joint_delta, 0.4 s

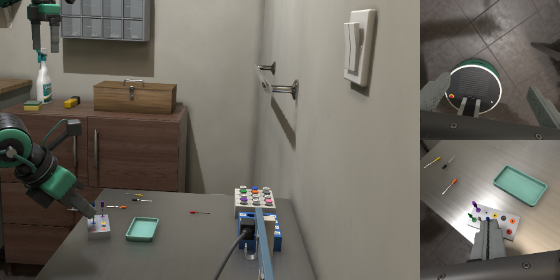R joints 100 123 -114 111 90 -36 -17, 370 -678 45, 68 0 -74, 1 -100 0, 1. L joints 102 6 -77 78 -81 106 -105, 574 -71 306, 0 0 -100, 0 -100 0, 110. Torso joints 586. Camera -43 -1442 392, 67 71 -23, 73 -68 4

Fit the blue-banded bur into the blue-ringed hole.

R500499496499499504500499
